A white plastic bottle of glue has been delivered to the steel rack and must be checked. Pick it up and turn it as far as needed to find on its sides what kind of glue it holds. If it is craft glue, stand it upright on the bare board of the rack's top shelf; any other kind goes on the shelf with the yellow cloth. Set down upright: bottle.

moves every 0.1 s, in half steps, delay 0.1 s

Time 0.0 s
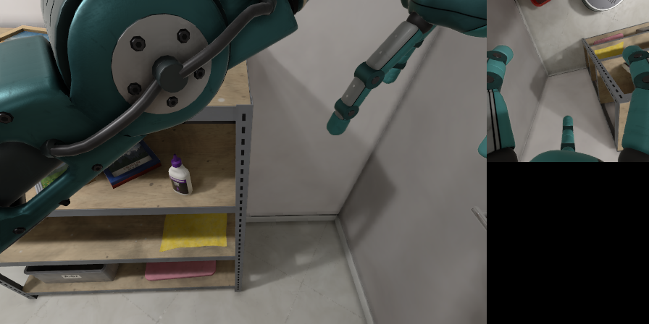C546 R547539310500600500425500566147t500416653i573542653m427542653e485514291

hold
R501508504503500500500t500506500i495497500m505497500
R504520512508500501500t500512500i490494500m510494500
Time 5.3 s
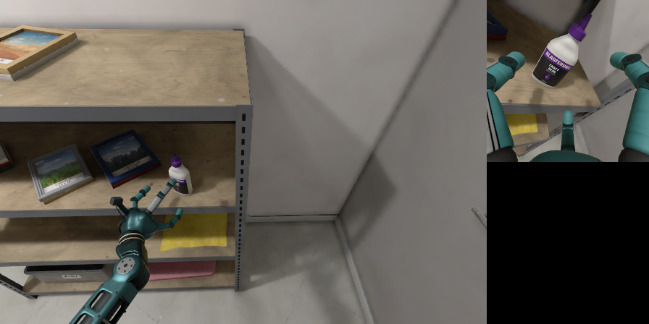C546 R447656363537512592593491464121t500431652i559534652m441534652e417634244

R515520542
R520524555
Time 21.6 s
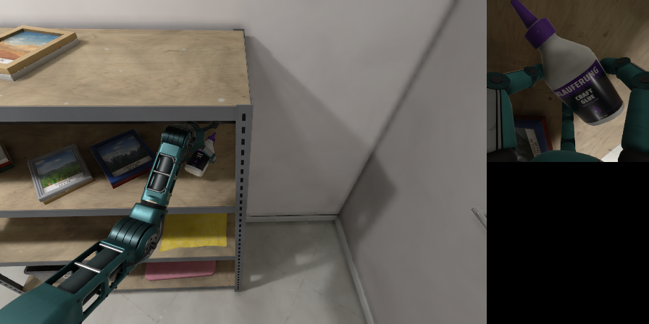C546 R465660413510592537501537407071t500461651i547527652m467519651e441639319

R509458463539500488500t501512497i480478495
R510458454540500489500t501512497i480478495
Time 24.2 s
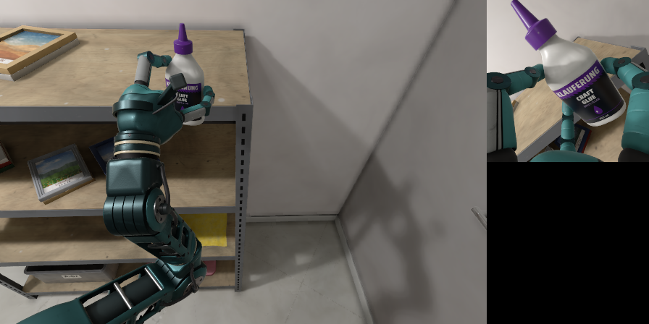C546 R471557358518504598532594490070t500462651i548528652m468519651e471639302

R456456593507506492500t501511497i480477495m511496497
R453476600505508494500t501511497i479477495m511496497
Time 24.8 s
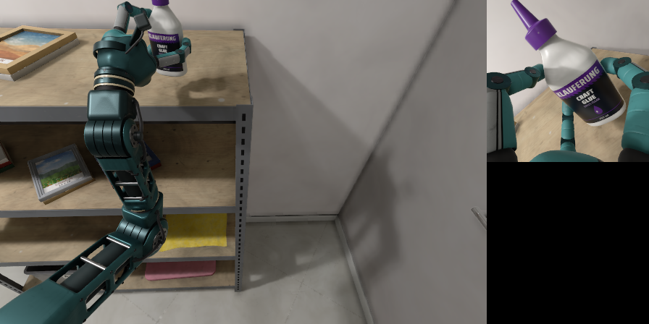C546 R458551387527498596537593492070t500462651i548528652m468519651e448633321

R487542523t501511497i479477495m511496497
R497530502503504498500t501511497i479477495m511496497
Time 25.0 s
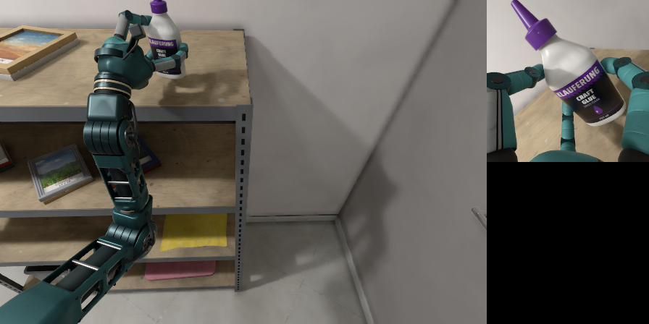C546 R456556392533496594538592491070t500462651i548528652m468519651e440638321

Rt501511497i479476495m511496497
Rt501511497i479477495m511497497
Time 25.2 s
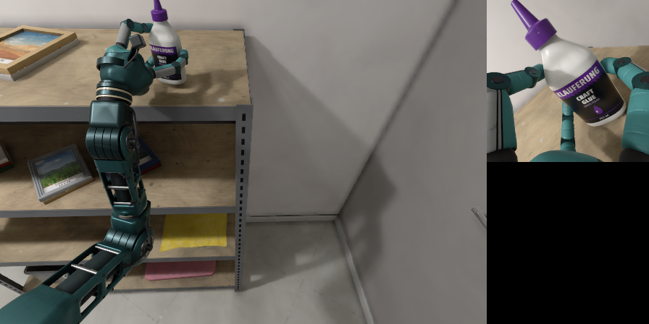C546 R456559392534495594538592491070t500462651i548528652m468519651e438641319

R499498498t501511497i480477495m511497497
Rt501511497i479477495m511497497
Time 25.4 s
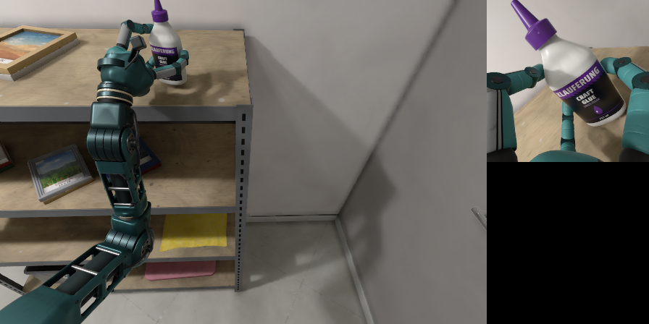C546 R456559392534495594538592492070t500462651i548528652m468519651e438642319

Rt501511497i479476495m511497497
Rt501511497i479476495m511497497
R500504497t501511497i479477495m511497497
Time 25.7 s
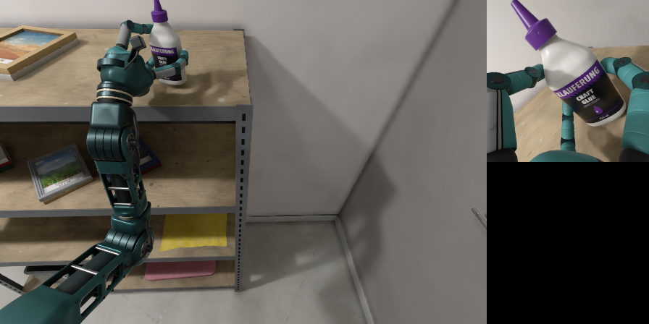C546 R456559392534495594538592491070t500462651i548528652m468519651e438642319

R500512497500500503500t501511497i480477495m511497497
R500516497t501511497i479477495m511497497
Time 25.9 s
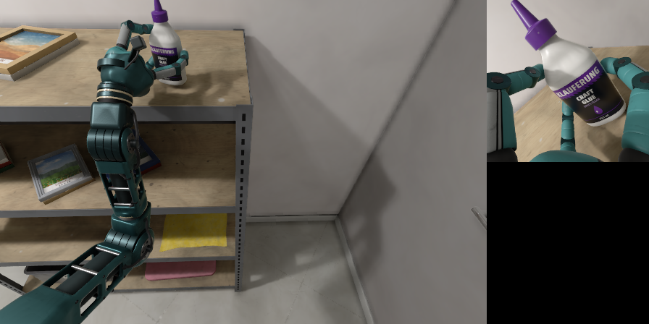C546 R456559392534495594538592491070t500462651i548528652m468519651e438642318

R499512498t501511497i479476495m511497497
R502506499t501511497i479476495m511497497
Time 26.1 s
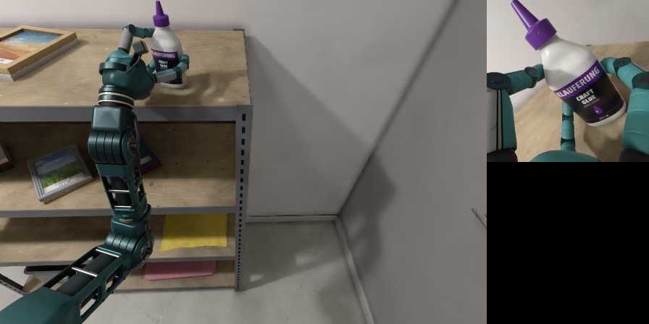C546 R456561392534495594537593491070t500462651i548528652m468519651e438644317

Rt501511497i480477495m511497497
Rt501511497i480477495m511498497
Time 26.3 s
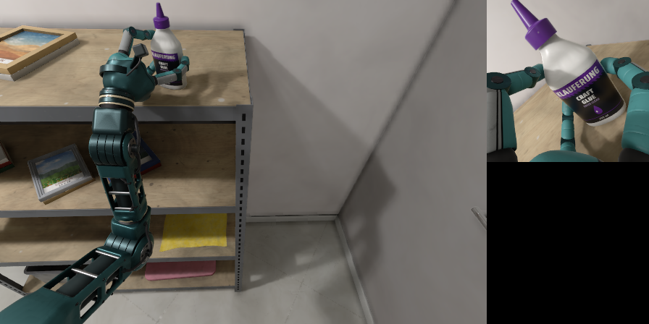C546 R456562392534495594537593492070t500462651i548528652m468519651e438644317

Rt501511497i480477495m511498497
R498504501t501508498i482486498m508498498
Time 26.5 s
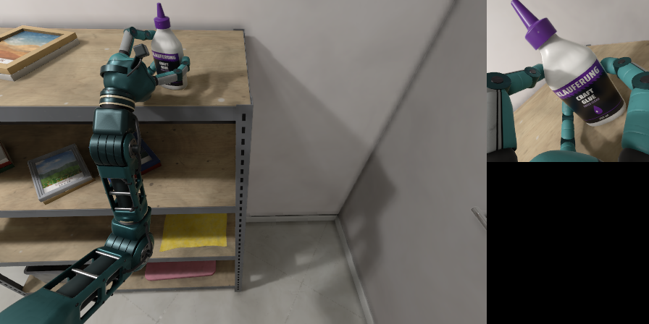C546 R457562392534495594537593492070t500462651i548528652m468518651e438644317

Rt500503500i495494500m503499500
R498502501t500499500i501500500m499500500
Rt500499500m499501500
Rt500498500i501500500m498501500
R498500501t500498500m497502500
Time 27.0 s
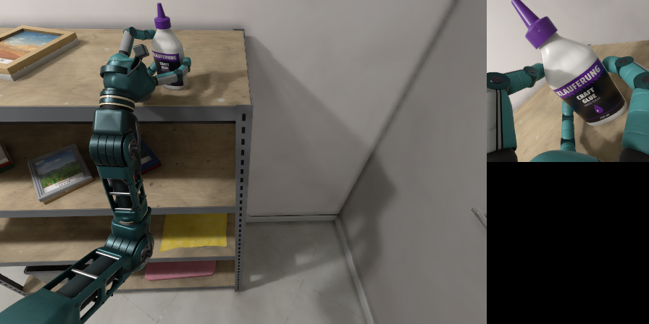C546 R456562392534495594537593491074t500460652i551529652m467519651e438644317

R498500501t500493500i503502500m493504500
Rt500486500i509505500m486508501
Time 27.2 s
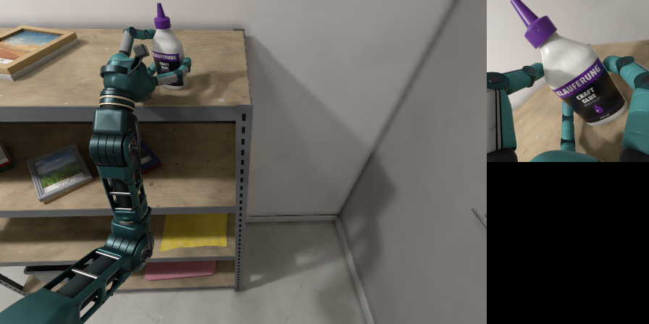C546 R456562392534495594537592491076t500459652i551530652m466520651e438644317

hold
Ri503502500m492505501
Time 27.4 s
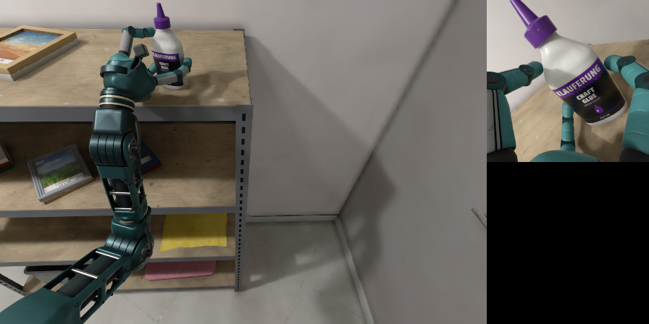C546 R456562392534495594537592491088t500452652i555532652m460523652e438644317

Rt500496500m495503500
R502496499t500494501i501501500m494503500
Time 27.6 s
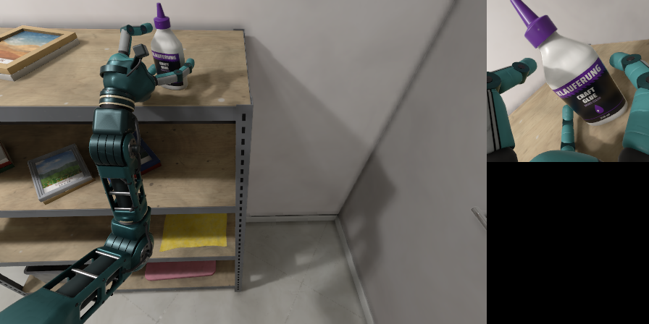C546 R456562392534495594537592491101t500445652i559534652m453527652e438644317

R503494498i501500500
R506492498t500493500i503502500m494503500
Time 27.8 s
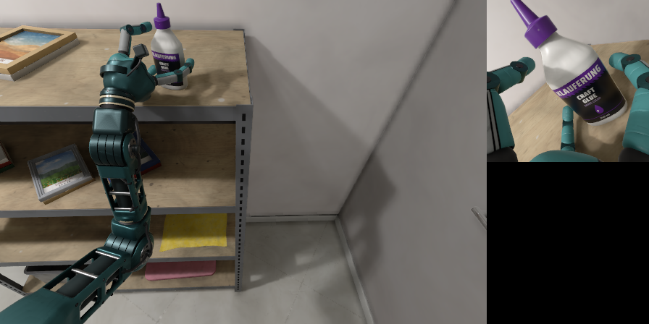C546 R456562392534495594537592491105t500442652i559534652m450529652e438644317

R505490496t500496500i502501500
R499492486t500494500i504502500m495503500
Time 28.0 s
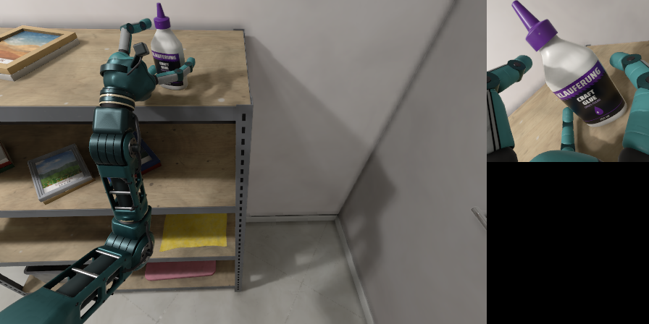C546 R457561392534495594537592491111t500439653i560534652m447531652e439644317

R491494472i501501500
R483494455i499500500
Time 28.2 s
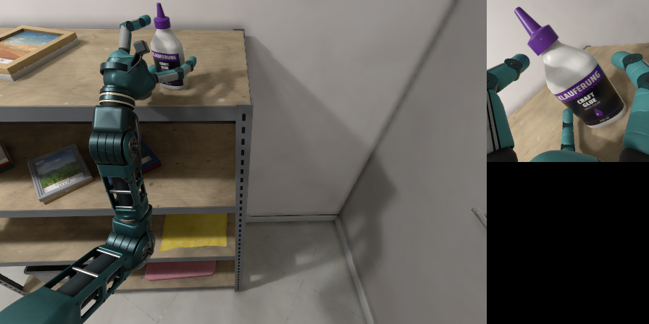C546 R457560391534495594537593491116t500435653i561535652m444532652e439643318

R479490443i497498500
R476480433i497498500
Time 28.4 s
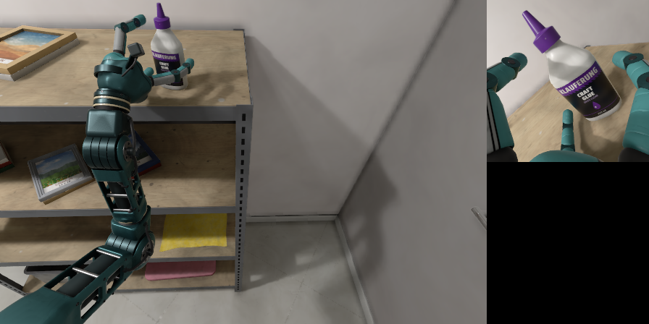C546 R455560387534495594537592491120t500433653i562536652m442533653e439644317

R475472428
R479474440
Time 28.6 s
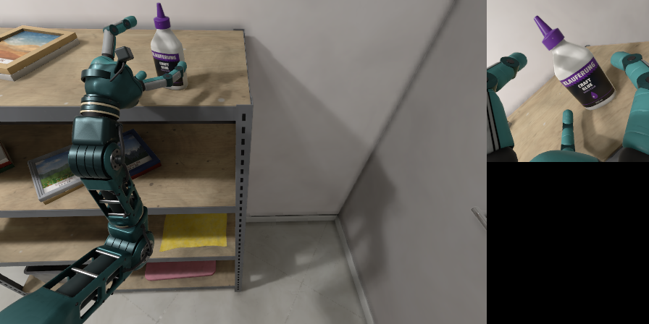C546 R453558380534495594537592491118t500433653i560534652m442533652e438643318

R485482458
R492490481
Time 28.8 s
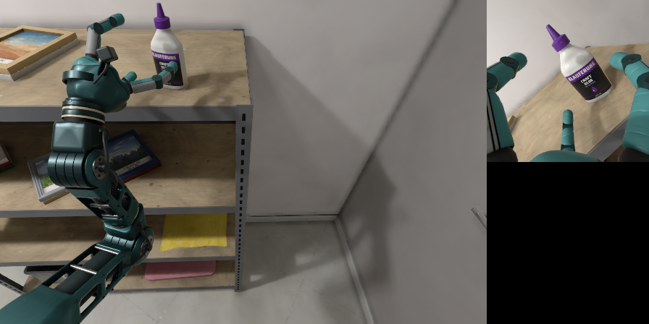C546 R451555373534495594537592492118t500433653i559534652m442533652e438641319

hold
R500500500
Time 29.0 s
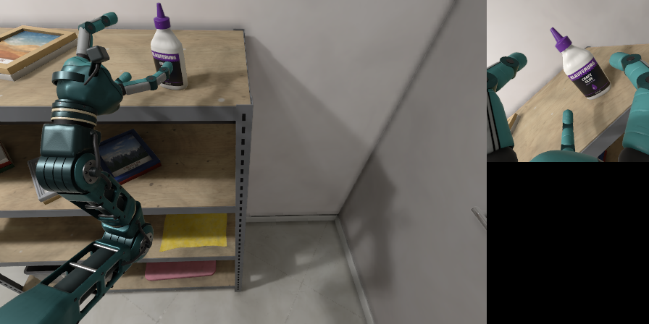C546 R450554370534495594537592491118t500433653i559534652m442533652e438639320

hold
hold
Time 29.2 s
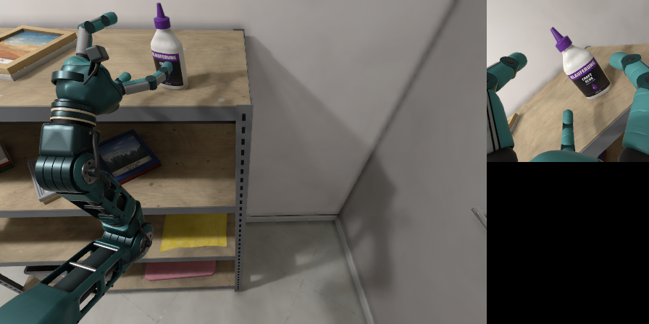C546 R450554371534495594537592491118t500433653i559534652m442533652e438639320

hold
hold
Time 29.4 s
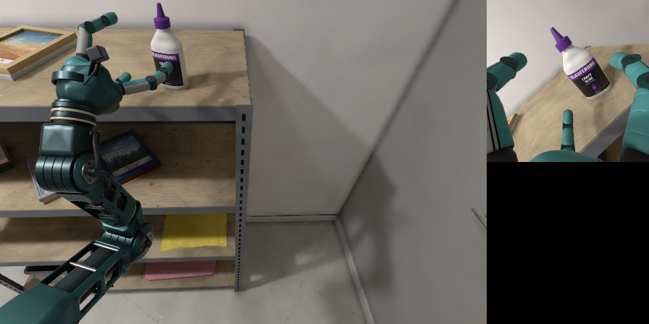C546 R450554370534495594537592491118t500433653i559534652m442533652e438639320

hold
hold
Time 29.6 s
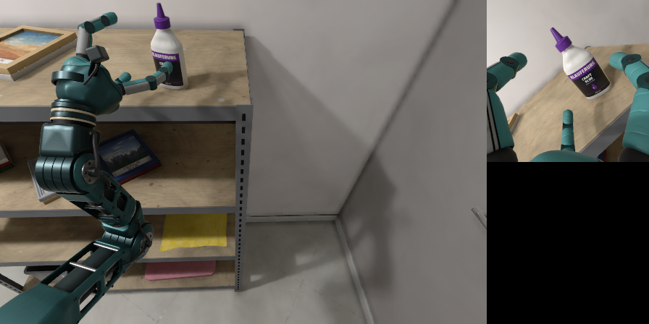C546 R450554370534495594537592491118t500433653i559534652m442533652e438639320

hold
hold
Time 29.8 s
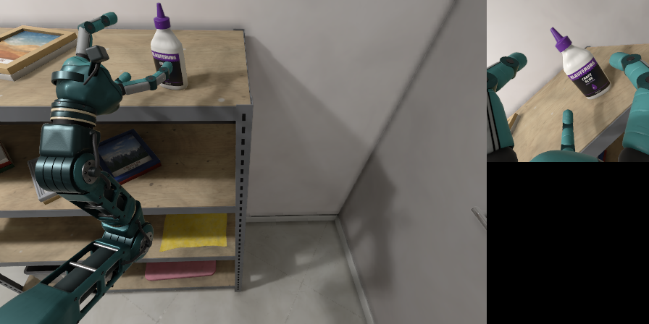C546 R450554370534495594537592491118t500433653i559534652m442533652e438639320

done
